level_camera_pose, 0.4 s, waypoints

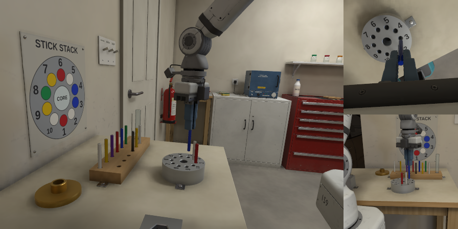R 60 146 579, 0 100 0, 59 0 81, 8. Camera 283, 1 20 98, 100 -5 0
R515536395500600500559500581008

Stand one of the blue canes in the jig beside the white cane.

R515539395500600500559500581000
